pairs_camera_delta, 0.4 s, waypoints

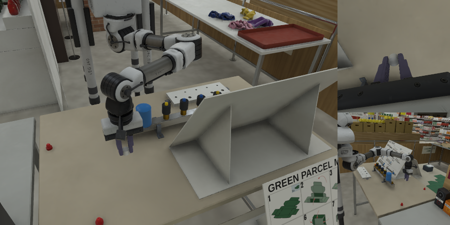R -135 116 753, -1 81 59, -93 22 -31, 21. Base. Camera 1482, 2 -80 -60

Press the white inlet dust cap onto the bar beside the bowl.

position x=-26 y=-72 z=+69 rotation rx=+0.3 ry=-0.3 rz=+0.0 grip=-10 | base forward=-1 left=+0 turn_left=+0.0
